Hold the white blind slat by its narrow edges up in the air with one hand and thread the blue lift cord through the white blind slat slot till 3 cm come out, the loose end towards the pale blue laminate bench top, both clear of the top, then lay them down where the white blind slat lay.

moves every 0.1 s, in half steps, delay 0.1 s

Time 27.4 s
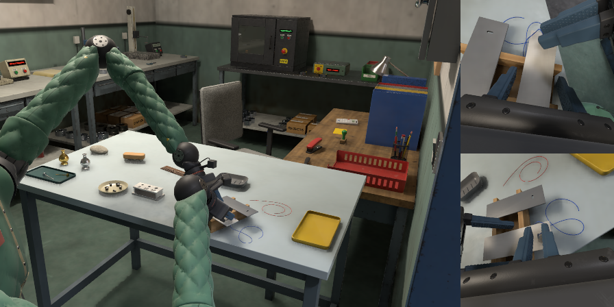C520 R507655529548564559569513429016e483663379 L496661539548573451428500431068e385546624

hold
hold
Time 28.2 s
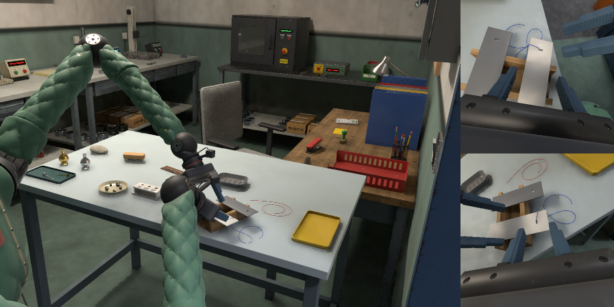C520 R499649520551560561572510431040e481662370 L493651541548573451428501431068e376545627

R446496440503490479500 L479442520e458526531
R458498452503494483500 L484456515e471520523
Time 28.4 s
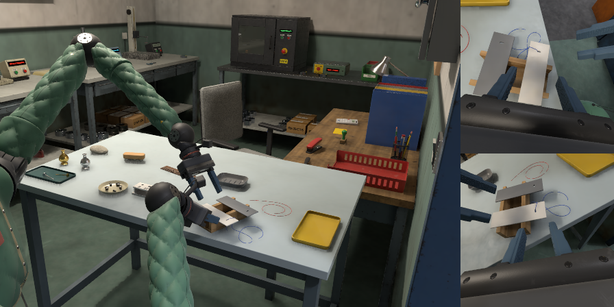C520 R492648512553555565575505434040e478663361 L491644543548573451428501431068e369546630

R478500473503496491500 L491474507e491512509
R492500489 Le507508503
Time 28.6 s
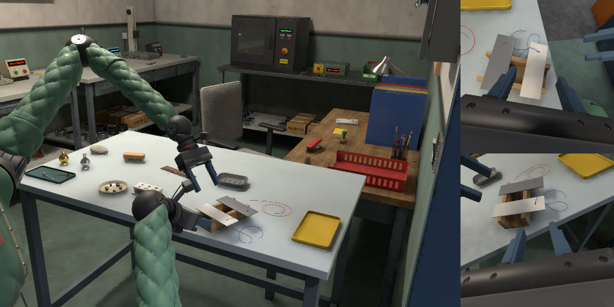C520 R487648507555550566577500436040e475664355 L489639545548573451428501431068e364547633

hold
hold
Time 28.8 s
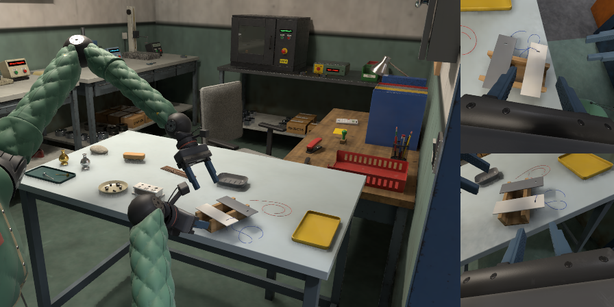C520 R487648506555550567577500437040e475665353 L489638546548573451428501431068e363547633

R506510499506492497500
R516524498513482492500
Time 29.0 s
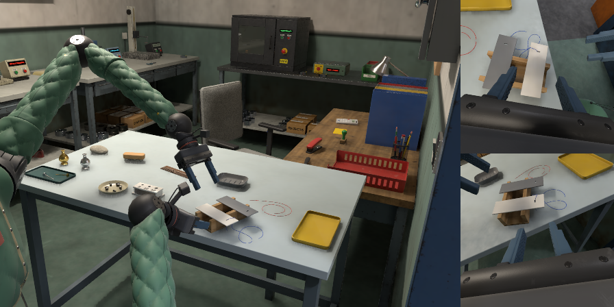C520 R487648506555550567577500437040e475665353 L489638546548573451428500431068e363547633

R523536494519476489500
R525538494522474488500e451534435
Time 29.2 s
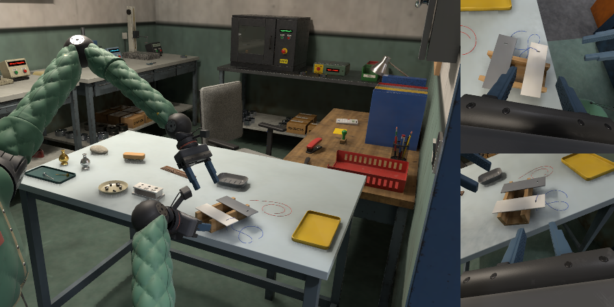C520 R488651506552546572581500442040e471668349 L489638546548573451428500431068e363547633

R525538494522472488500e452530441
R524538496522474486500e458526450
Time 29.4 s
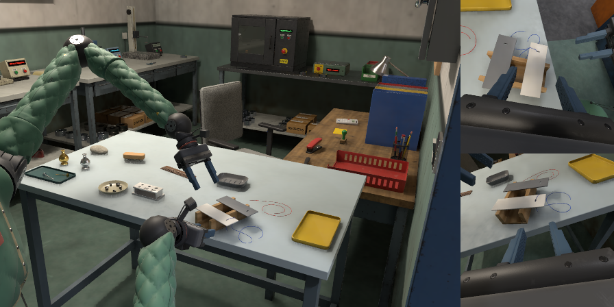C520 R491655506546538580586501449040e466672342 L489638546548573451428501431068e363547633

R518530497519480489500
R512520496513486492500
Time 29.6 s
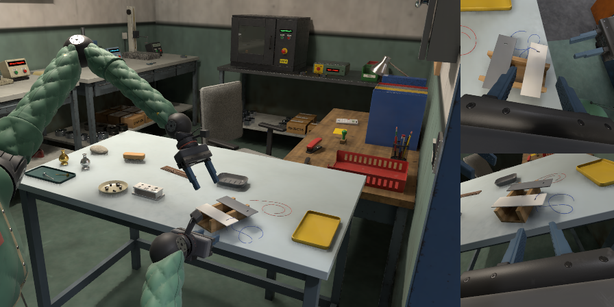C520 R494659506540529587591501458040e462674337 L489638546548573451428501431068e363547633

R505508495
hold
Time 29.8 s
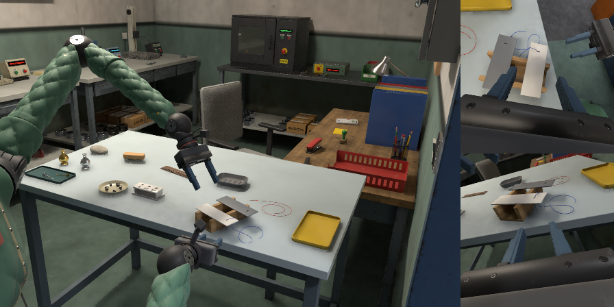C520 R496662506536524590593500463040e460675334 L489638546548573451428500431068e363547633

R500496498502500500500
hold
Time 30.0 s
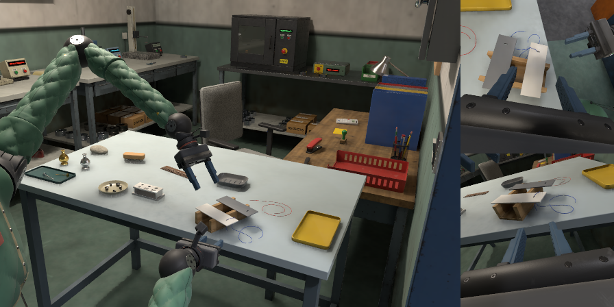C520 R496663505535523591593500464040e459675334 L489638546548573451428500431068e363547633

hold
R498498498
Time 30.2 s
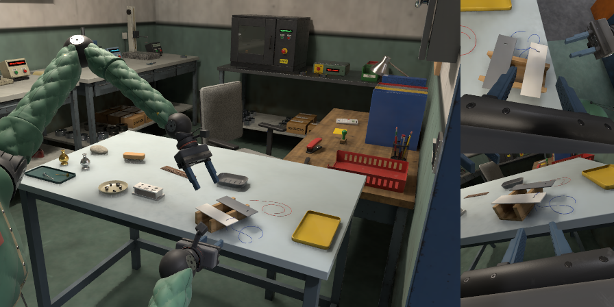C520 R496662505535522591593500464040e459676334 L489638546548573451428500431068e363547633

hold
hold
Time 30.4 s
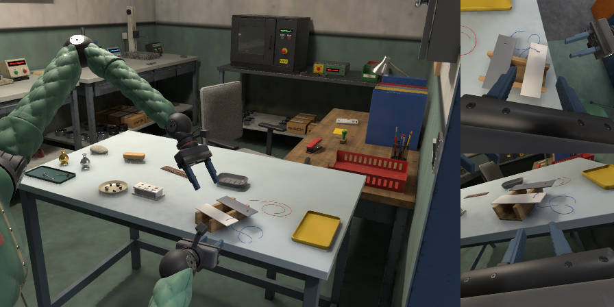C520 R496663505535522591593500464040e459676334 L489638546548573451428500431068e363547633

hold
hold
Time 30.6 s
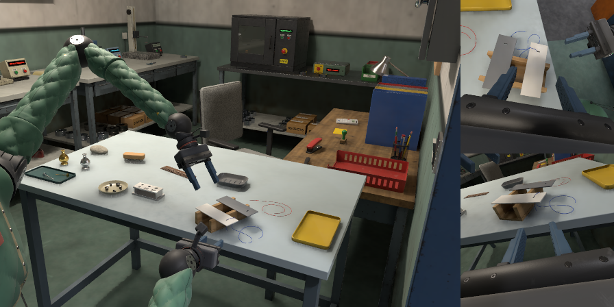C520 R496663505535522591593500464040e459676334 L489638546548573451428500431068e363547633

hold
hold
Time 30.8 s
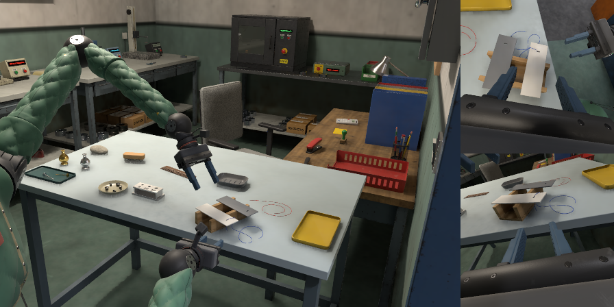C520 R496663505535522591593500464040e459676334 L489638546548573451428500431068e363547633

done
